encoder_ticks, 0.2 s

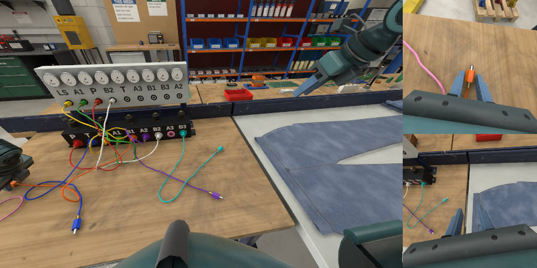R joints 115 78 -83 108 96 -88 17, 459 -372 301, 51 13 -85, 25 -97 1, 32. L joints 88 72 -107 81 55 -72 100, 471 616 16, 13 57 -81, 98 -18 2, 26. Torso joints 338. Base. Camera 114 -13 457, 77 -11 -63, -15 -99 0
3362,2937,1101,3272,3135,1048,2236,32,3044,2872,831,2968,2672,1228,3189,26,338,0,0,2048

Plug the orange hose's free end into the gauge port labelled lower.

3362,2935,1100,3271,3135,1048,2237,32,3041,2871,831,2966,2672,1231,3191,0,338,0,0,2048
